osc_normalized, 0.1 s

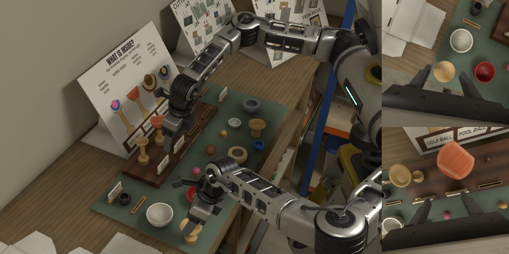R 556 -141 102, 15 -9 -98, -53 -85 0, 72. L 524 158 97, 32 -13 -94, -37 -93 0, 70. Base. Camera 576 841 992, -6 -76 -65, -100 7 0

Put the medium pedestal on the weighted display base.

[-0.081, -0.127, 0.003, 0.000, 0.000, 0.000, -0.31, 0.000, 0.000, 0.000, 0.000, 0.000, 0.000, -0.27, 0.000, 0.000, 0.000]
